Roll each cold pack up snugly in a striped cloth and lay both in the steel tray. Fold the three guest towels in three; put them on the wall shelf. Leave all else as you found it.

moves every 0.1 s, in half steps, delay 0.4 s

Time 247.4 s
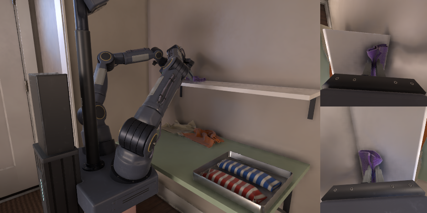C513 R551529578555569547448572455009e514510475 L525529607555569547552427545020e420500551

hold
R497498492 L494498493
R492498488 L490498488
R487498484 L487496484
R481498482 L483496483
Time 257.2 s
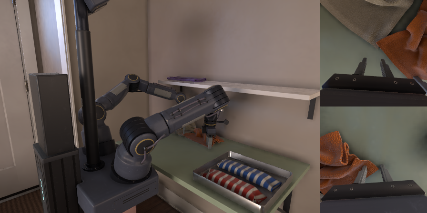C513 R568622526500600505494505400040e552537451 L530614561500600500597500476041e454533563

hold
hold
hold
R498504495498500499494
hold
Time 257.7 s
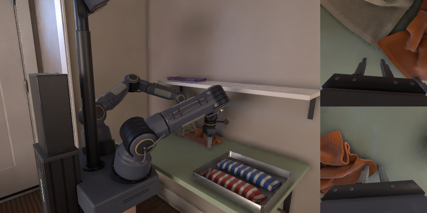C513 R568622527500600506494506400027e552537451 L529614561500600500597500476041e454533563

hold
hold
R499504497497500501494
hold
hold
R500506496500500500500
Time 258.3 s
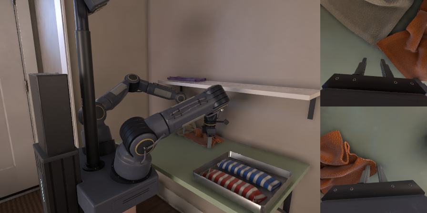C513 R568622527501600506494506400022e552537451 L529614561500600500597500476041e454533563

R500506496500500500495
R500504496
hold
hold
R499504497498500499496
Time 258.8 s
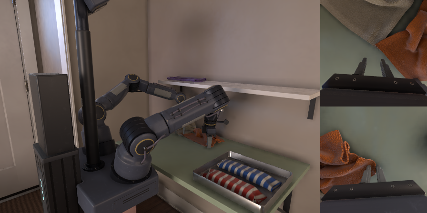C513 R568622527500600506494506400011e552537451 L529614561500600500597500476041e454533563

hold
hold
hold
hold
hold
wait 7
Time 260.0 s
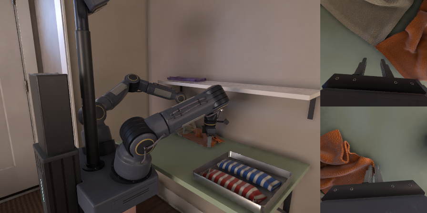C513 R568622527501600505494505400006e552537451 L529614561500600500597500476041e454533563

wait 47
R498502495
R499500491
R499498487
R500494483
R501494481
R501494479500500500495
R504496478
R505496476
R506496479
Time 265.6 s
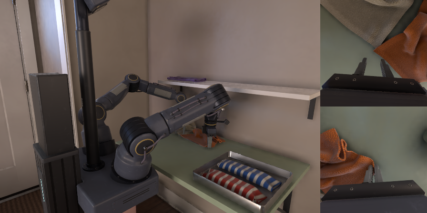C513 R568621524501600505494505400006e552536449 L530614561500600500597500476041e454533563

R505498481
R502498488
R501498492
hold
hold
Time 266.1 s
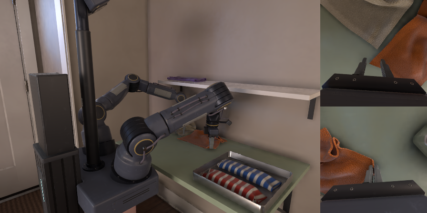C513 R569621519500600505494505400004e553534445 L530614561500600500597500476041e454533563

hold
L498500495500498500500
L497500490501494498500
L496500483501488498500
L494500476501482498500
L494504472499476497500
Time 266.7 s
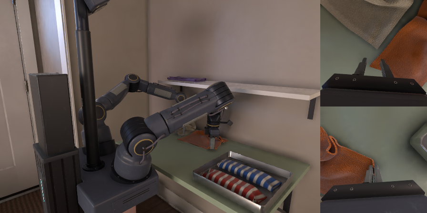C513 R570621517500600505494505400004e553533443 L530614561500600500597500476041e454533563

L494508472500472496500
L493510478500472496500
L495510485500474496500
L497512490501480496500
L498514495501486498500
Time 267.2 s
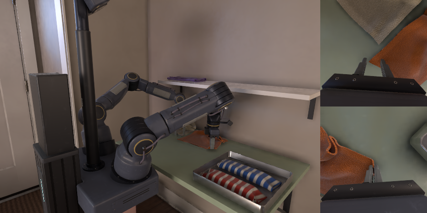C513 R570621517500600505494505400004e553533443 L529615556502600500600498491041e454530562

L498516499
L498516499
L498512499
L498506499
L498502499
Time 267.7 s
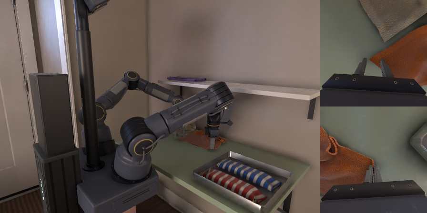C513 R570621517500600505494505400004e553533443 L528619553505600501599495510041e453529562

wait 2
L498500499
L500502500
L500504500
L499504497
hold
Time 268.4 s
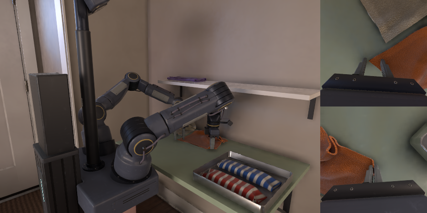C513 R570621517500600505494505400004e553533443 L528621553505600501599495510041e454530562

L498504499
L500504500500500500494
L503502499
L504502500500500500488
L504504500
L504502500500500500483
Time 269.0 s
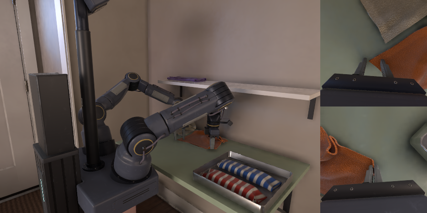C513 R570621517500600505494505400004e553533443 L528622553505600501599495510040e454530562

L503504499
L503504499499500502492
L504504500
L503504499499500502495
L504504500
